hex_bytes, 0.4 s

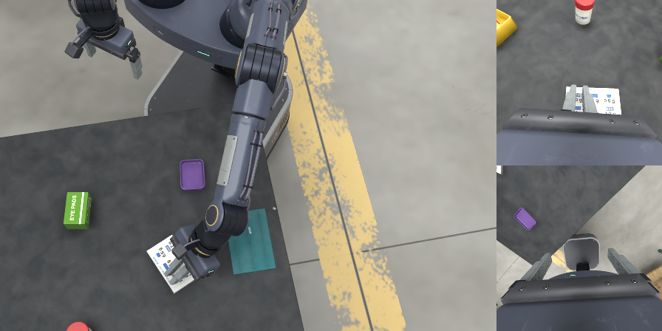R -263 1133 761, 0 100 0, -88 0 47, 110. L -130 1344 336, -54 77 -35, -54 0 84, 11. Camera 1383, 3 91 41, 100 -3 0

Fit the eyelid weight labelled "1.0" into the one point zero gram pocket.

8008008008008008000007C47F485C82E8007B7EA0
